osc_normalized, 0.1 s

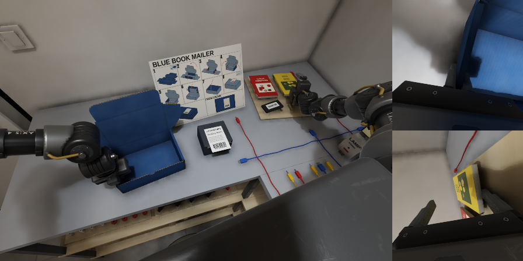R 607 -772 76, 79 -52 -33, -33 10 -94, 110. L 478 141 21, 22 1 -98, 3 -100 0, 9. Base. Camera 119 -28 670, 56 -22 -80, -37 -93 0

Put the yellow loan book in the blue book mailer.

[0.007, -0.002, -0.001, 0.000, 0.000, 0.000, -0.27, 0.000, 0.000, 0.000, 0.000, 0.000, 0.000, 1.00, 0.000, 0.000, 0.000]
